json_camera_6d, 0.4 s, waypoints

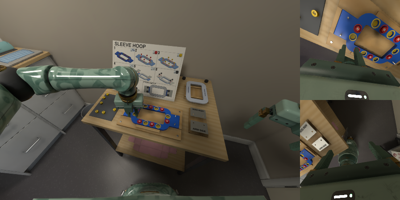R 387 112 322, 0 66 75, 81 44 -38, 110. L -83 68 484, 0 66 75, 100 -1 0, 25. Base. Head -1 48. Camera 473, 0 -66 -75
{"right": {"position": [0.387, 0.112, 0.322], "rotation": [0.582, -0.611, 0.537, 0.813, 0.437, -0.384], "gripper": 0.110}, "left": {"position": [-0.083, 0.068, 0.484], "rotation": [-0.007, -0.749, 0.662, 1.000, -0.005, 0.004], "gripper": 0.025}, "base": [0.000, 0.000, 0.000], "head": [-0.009, 0.846]}

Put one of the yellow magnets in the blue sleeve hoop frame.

{"right": {"position": [0.387, 0.112, 0.322], "rotation": [0.582, -0.611, 0.537, 0.813, 0.437, -0.385], "gripper": 0.110}, "left": {"position": [-0.197, 0.028, 0.534], "rotation": [-0.008, -0.749, 0.662, 1.000, -0.004, 0.007], "gripper": 0.025}, "base": [0.000, 0.000, 0.000], "head": [-0.009, 0.846]}
